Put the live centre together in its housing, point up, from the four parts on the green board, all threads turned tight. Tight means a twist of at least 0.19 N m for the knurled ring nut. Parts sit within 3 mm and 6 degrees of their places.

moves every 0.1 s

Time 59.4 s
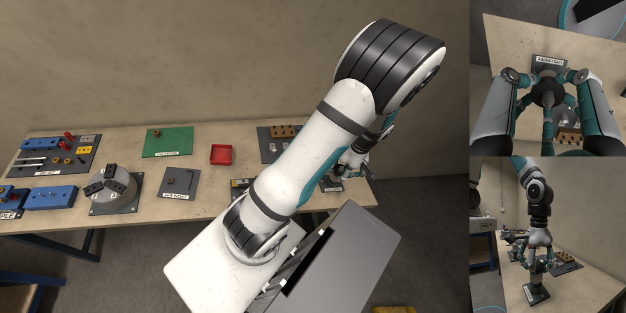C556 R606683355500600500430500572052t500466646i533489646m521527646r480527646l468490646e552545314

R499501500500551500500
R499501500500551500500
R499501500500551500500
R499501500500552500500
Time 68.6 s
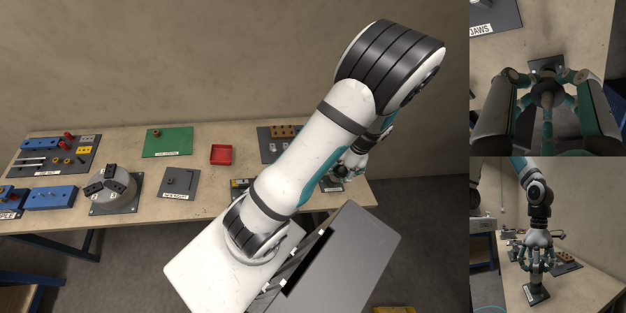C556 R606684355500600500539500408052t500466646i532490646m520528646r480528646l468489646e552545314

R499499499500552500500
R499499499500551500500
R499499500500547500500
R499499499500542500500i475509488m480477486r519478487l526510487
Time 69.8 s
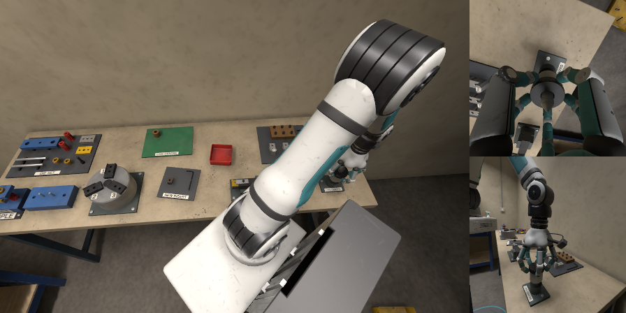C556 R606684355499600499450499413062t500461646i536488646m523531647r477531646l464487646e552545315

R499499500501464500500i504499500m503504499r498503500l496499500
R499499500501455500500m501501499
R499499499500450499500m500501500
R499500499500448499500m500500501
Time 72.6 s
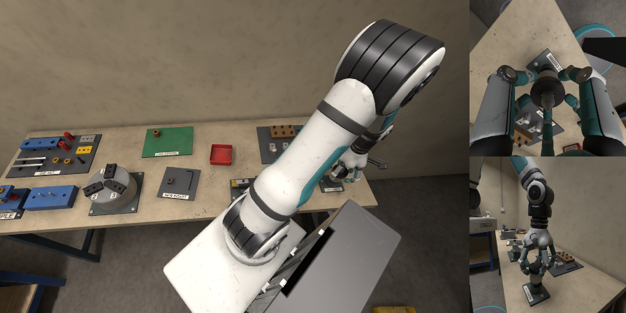C556 R606684355499600500401499490063t500461647i538488647m523532647r476532646l462487646e552545315

R499499499501469500500t500505500i494502500m497495500r503497500
R499500499500481500500t500505500i494502500m497495500r503496500l504502500
R499500500500491500500t500501500l504501500
R499499500500497500500i499500499m499499499r502496500l504501500
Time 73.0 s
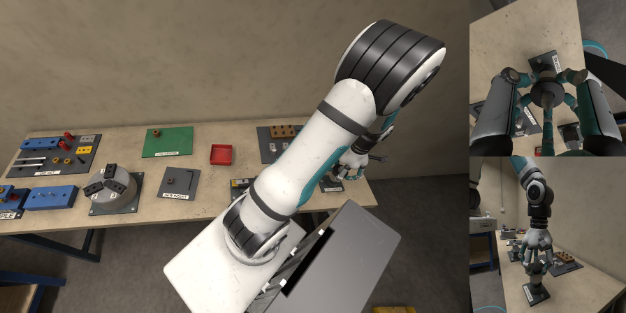C556 R606684355499600500406499465056t500464647i534490647m521529647r479529647l465489647e552545315

Rt500507498i491502497m494492497r504494498l507502498
Rt500516494i480506491m487483491r511485492l517506492
Rt500523490i470509485m482475485r517477486l527509486
R499500500500504499500i470509484m482474484r517477486l528509486
R499500500500510499500m483475485l527508487
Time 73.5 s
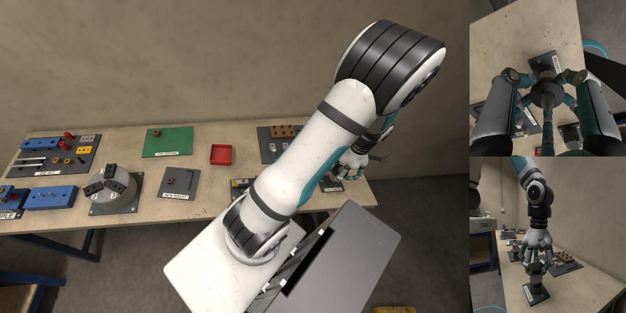C556 R606684355500600500406500467052t500466646i532490646m520527646r480528646l467490646e552545315

R499500500500521500500i472509485
R499500500500532500500m482476485
R499500500500541500500
R499500500500547500500
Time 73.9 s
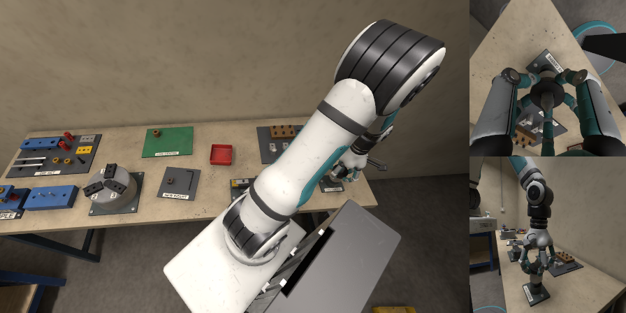C556 R606684355500600500401500511052t500466646i532490646m520527646r480528646l467490646e552545315

R499500500500550500500
R499500500500551500500
R499500500500552500500
R500500500500552500500r516476486l528506487
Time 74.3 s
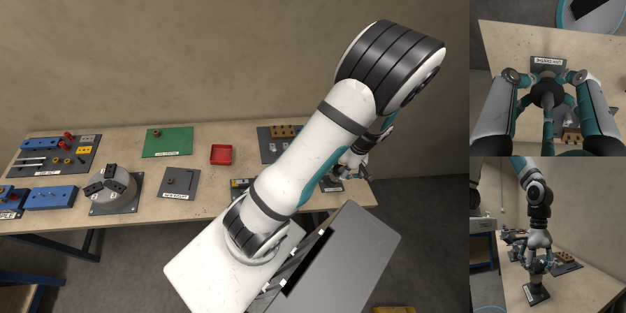C556 R606684355500600500436500577052t500466646i532490646m520527646r480528646l467490646e552545315

R500500500500551500500
R500500500500551500500
R500499500500551500500
R500499500500551500500
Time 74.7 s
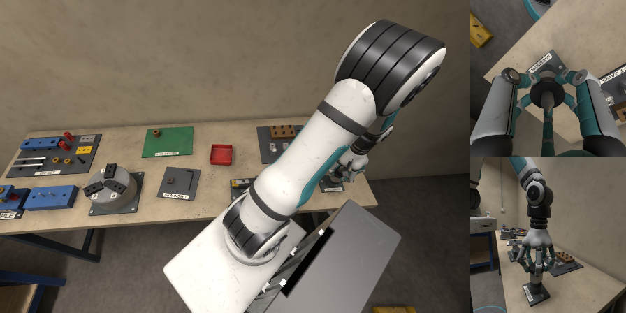C556 R606684355500600500508500600052t500466646i532490646m520527646r480528646l467490646e552545315

R500500500500551500500
R500499500500552500500
R500499499500552500500
R500499499500551500500
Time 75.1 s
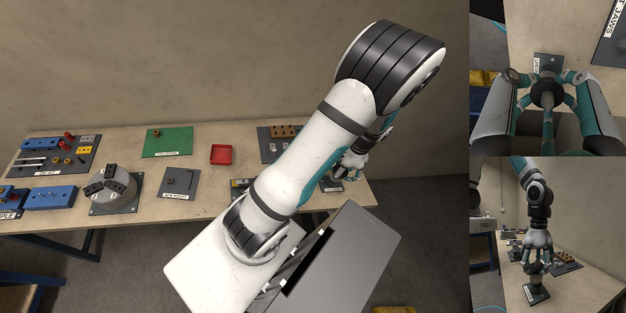C556 R606684355500600500576500565052t500466646i532490646m520527646r480528646l467490646e552545315

R500499499500551500500
R499499499500551500500
R499499499500551500500
R499499499500551500500
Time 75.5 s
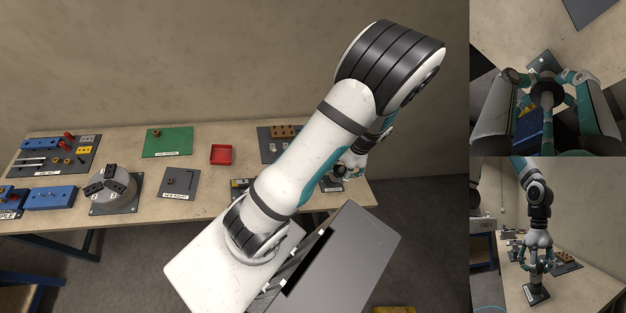C556 R606684355500600500600500503052t500466646i532490646m520527646r480528646l467490646e552545315

R499499499500552500500t500522490i472511485r515476486l528505486
R499499499500552500500
R499499499500551500500
R499499499500551500500
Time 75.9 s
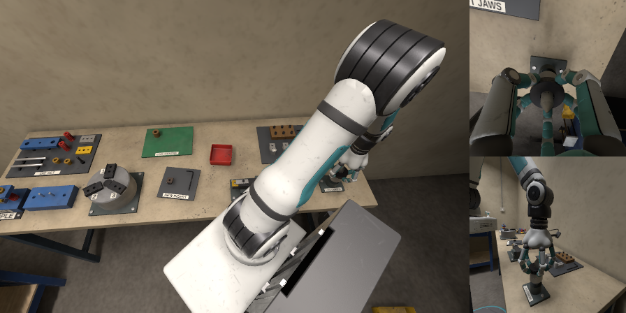C556 R606684355500600500567500425052t500466646i532490646m520527646r480528646l467489646e552545315

R499499499500551500500
R498499499500551500500
R498499499500552500500
R498499500500549500500
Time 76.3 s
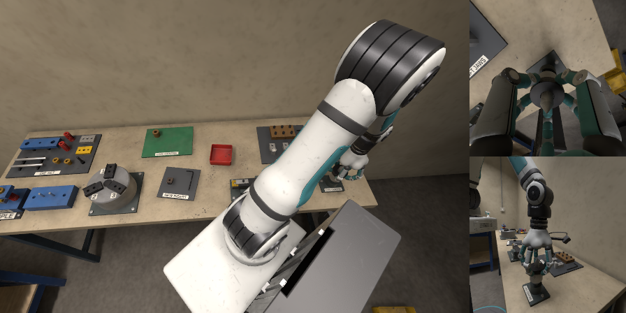C556 R606684355500600500495500400052t500466646i532490646m519527646r480528646l467489646e552545315

R498499500500543500500
R498499500500534500500t500512495i483505493m490486493r510486494l517504494
R498499500500523500500t500501500i498501500m499498500r501498500l502500500
R499499500500514500500t500499500i501500500m500501500r499500500l499500500
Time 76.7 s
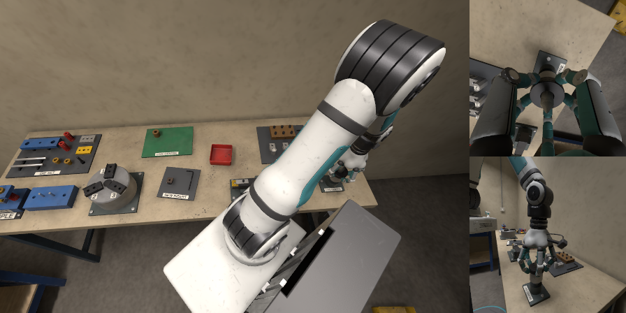C556 R606684355500600500446500416053t500465647i532490647m520527647r480528646l466489646e552545315

R499499500500508500500r499500500
Rt500500499m500500499r500500499l500500499
R499499500500499500500t500500499i500500499m500500499r499500500l500499500
R499499500500491500500t500496500i504499500m502503500r497503500l496498500
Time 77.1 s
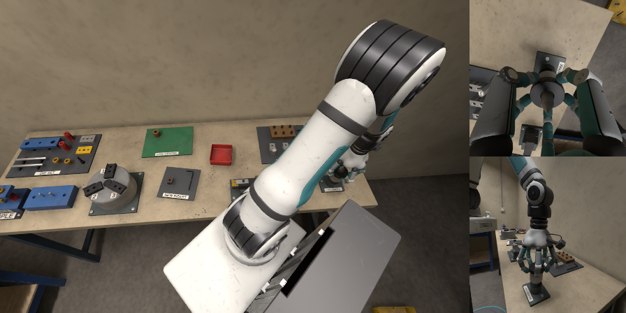C556 R606684355500600500441500419057t500463646i534489647m521529646r479530646l464489646e552545315

R499499500500479500500t500494500i507498500m504506500r496505500l494497500
R499499500500468500500t500495500r497504500l495498500
R499499500500460500500t500498500i503499500m502503500r499502500l499500500
R499500500500456500500
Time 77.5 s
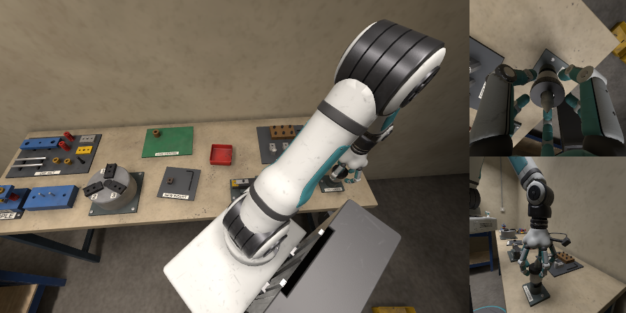C556 R606684355499600500481500402068t500458646i540487647m525534646r475534646l460487646e552545315

R499500500500455500500
R499499500501454500500
R499499499501454500500
R499499499500454500500
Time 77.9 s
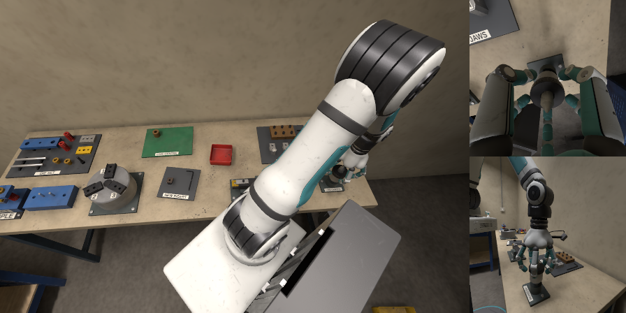C556 R606684355500600500548500413068t500458646i540487647m525534646r475534646l460487646e552545315

R499499500500455500500
R499499500500455500500
R499499499500454500500
R498499500500454500500
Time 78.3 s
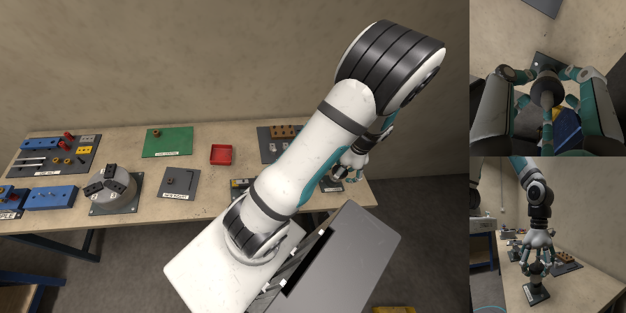C556 R606684355500600500593500464068t500458646i540487647m525534646r475534646l461487646e552545315

R499500500500455500500
R499500500500456500500t500503500i497501500m498498500r502498500l502501500
R499499500500459500500t500506500i495501500m497496500r503497500l504501500
R499499500500467500500t500504500i495501500r503496500
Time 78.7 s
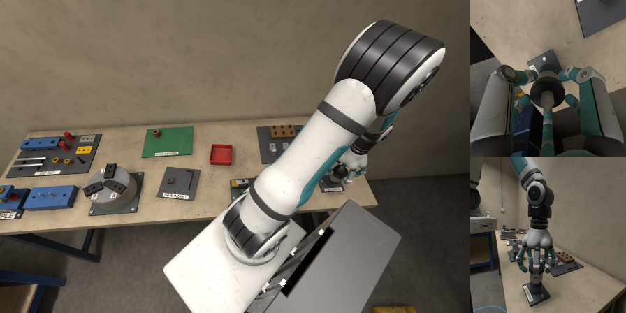C556 R606684355500600500596500528063t500461646i538488647m523532646r477532646l462488646e552545315

R499499499500479500500t500504500i495501500m497496500r502496500l504501500
R499499499500489500500t500504500i495502500m497496500r502496500l504501500
R499499500500497500500t500504500m497496500r502497500
R499499500500504500500t500499500i500500499m501500500r501500500l501500500
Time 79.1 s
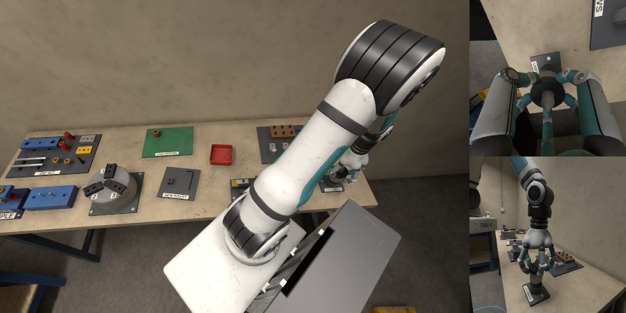C556 R606684355500600500588501547056t500464647i534489647m521529647r479529647l465489646e552545315

R499500500500511500500t500507498i489503496m494491497r506492497l509503497
R499500500500519500500t500516493i478507490m487482490r513482491l521507491
R499500500500530500500t500523490i470510485m481475485r517475485l529509486
R499499499500538499500t500521490l528509486
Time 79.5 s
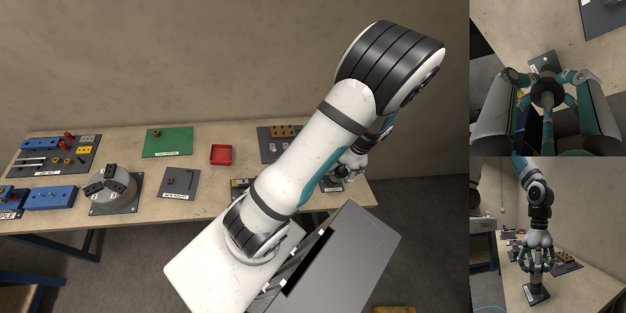C556 R606684355499600500598501520052t500466646i532489646m520527646r480528646l467489646e552545315

R499499499500541499500m482477486
R499499499500542500500
R499499499500543500500
R499499499500543500500
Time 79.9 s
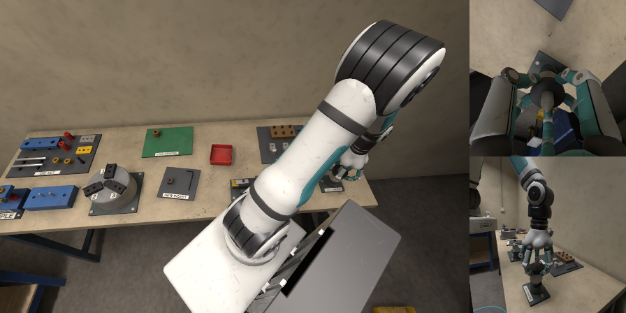C556 R606684355499600500591500458052t500466646i532490646m520527646r480528646l467489646e552545315

R499499499500542499500
R499499499500542499500
R499499499500542500500
R499499499500541500500
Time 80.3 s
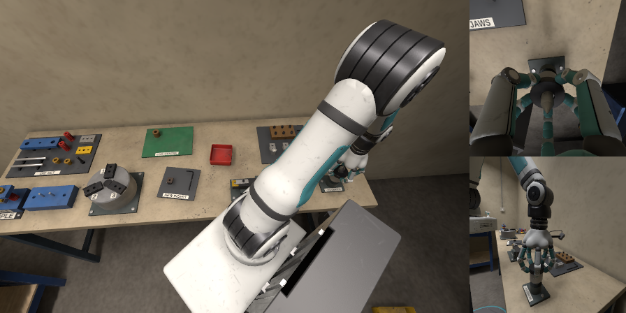C556 R606684355500600500548500412052t500466646i532489646m520527646r481528646l467489646e552545315

R499499500500537500500t500520491r515475486
R499498500500532500500
R499498500500525500500i473512485m480478485r513473485l528507486
R499499500500520499500
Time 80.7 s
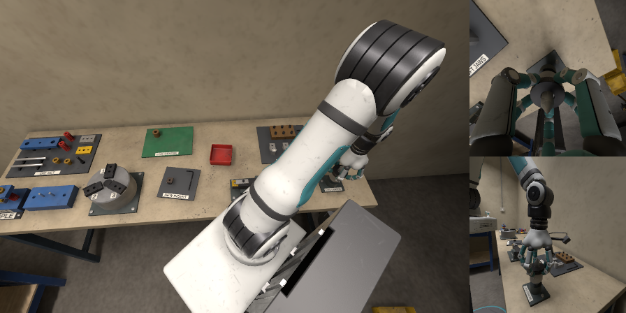C556 R606684355499600500503500400052t500466646i531486646m523525646r483530646l466493646e552545315

R499498500500517499500i474516486m477481486r510471486l529502486
R499498499500513500500i476519486m474483485r508469485l530498486
Ri477521486m472484485r507469485l530495486
Ri478523486m470485485r507469485l530494486
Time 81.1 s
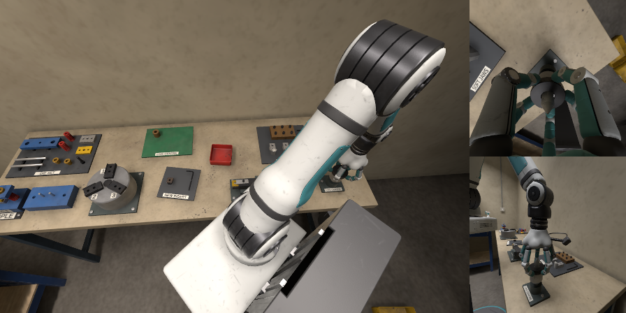C556 R606684355500600500488500401052t500466646i529484646m526523646r484531646l466496645e552545315

Ri479524486m470486485r507468485l531493486
hold
Rt500511496i485511493m484488493r506482493l518498493
R499498499500502500500t500501500i498501500m498499500r502499500l501502500
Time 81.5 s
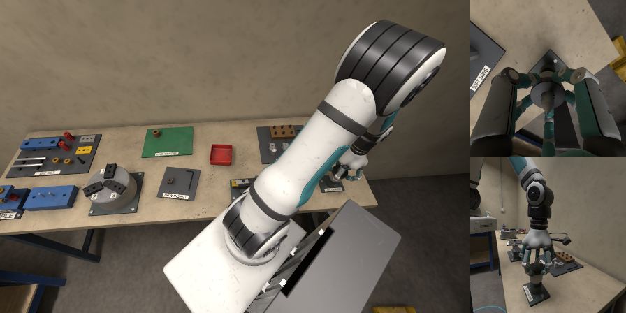C556 R606684355500600500489500401053t500466646i529484646m526523646r482530646l467492645e552545315

R499497499500501500500t500499500i501500500m500501500r501501500l499502500
Rm500501500r500501500
R499497499t500500499l500501499
Rt500500499i501501499m500501499r500500499l500500499
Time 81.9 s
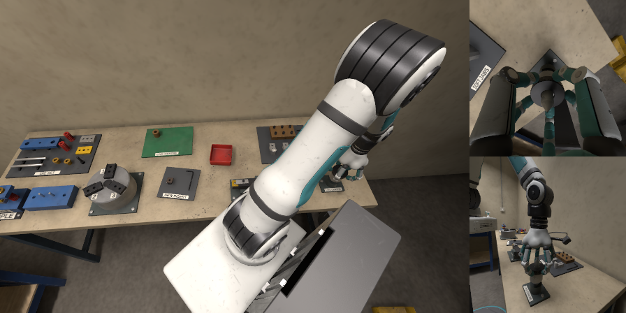C556 R606684355500600500488500401057t500463646i532483646m527524646r482532646l464494646e552545314

R499495500t500499499i502500499m500502499r499501499l499500499
R499490500t500494500i507500500m502507500r496504500l495497500
R499481500t500490501i512501501m502511501r493506501l491494501
R499469499t500489501i512501501m503512501r491507501l490493501
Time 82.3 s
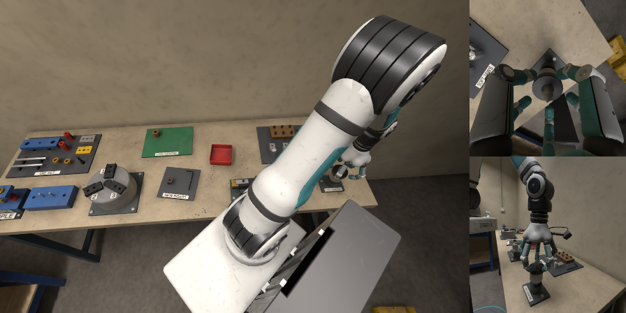C556 R606678355500600500488500401071t500456646i540484646m528532646r477536646l458490646e550543313

R499461500501500498500m501509501
R499459500503500496500t500497500l497497500
R499464500505500493500i502501500r498501500
R499471500508500489500
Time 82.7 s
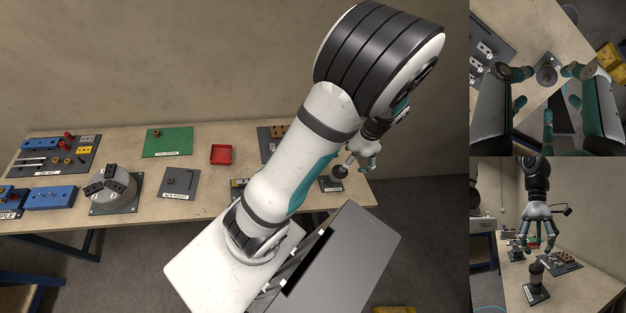C556 R607661356508599506488507401081t500451647i546485646m529539647r472540647l454486646e539537305

R499476500510500486500l500499500
R499478500511500485500i501500500
R500478500511499486500
R500478501511499486500
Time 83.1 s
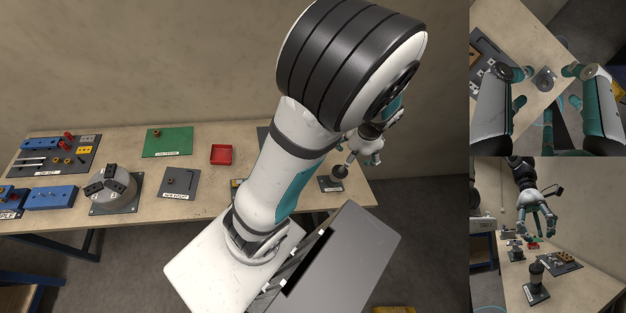C556 R608651356529593522493525404081t500451646i546485646m529539647r472539647l454485646e526531295

R500479501510500486500
R500482501509500487500
R500485501508500490500
R500490500505500494500
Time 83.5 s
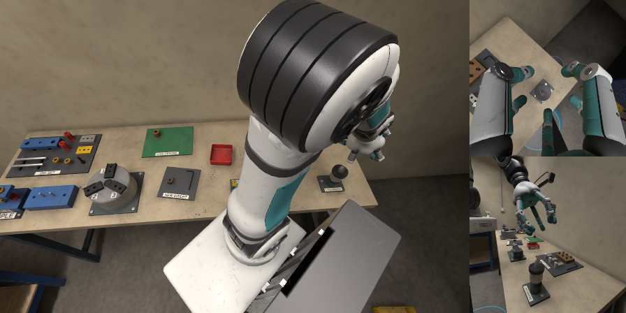C556 R608644357545583533498538408081t500451646i546485646m529539647r472539647l454485646e517530288

R500495500503500497500
R500498501501500498500
hold
hold
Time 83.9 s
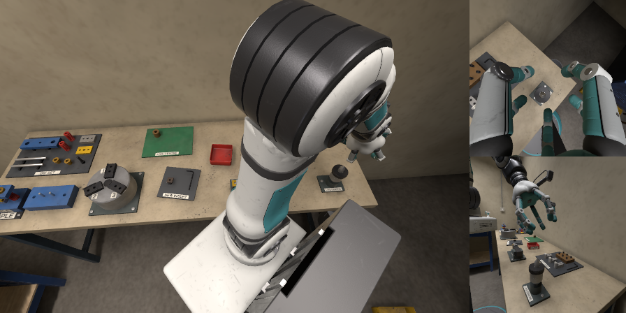C556 R609643357547581535499540408081t500451646i546485646m529539647r472539647l454485646e515530287

hold
hold
hold
R501500500
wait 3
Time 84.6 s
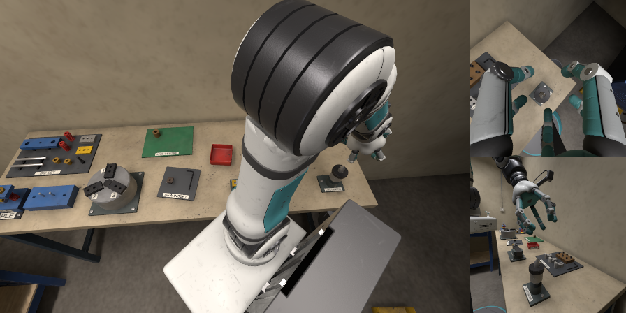C556 R609643357547581535499540408081t500451646i546485646m529539647r472539647l454485646e515530287

hold
hold
hold
hold
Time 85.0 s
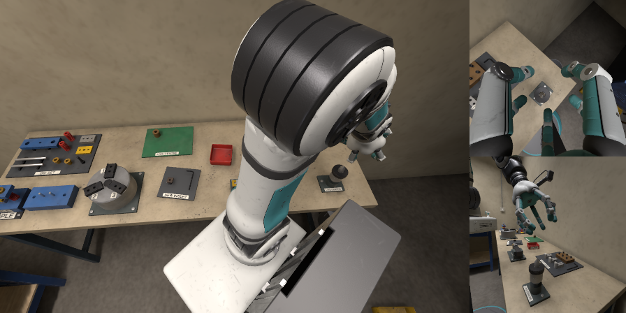C556 R609643357547581535499540408081t500451646i546485646m529539647r472539647l454485646e515530287

hold
hold
hold
hold
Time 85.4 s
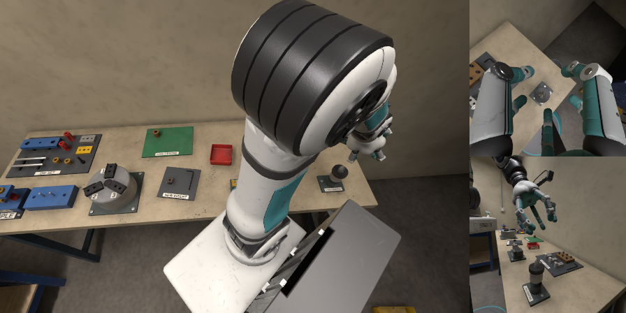C556 R609643357547581535499540408081t500451646i546485646m529539647r472539647l454485646e515530287

done
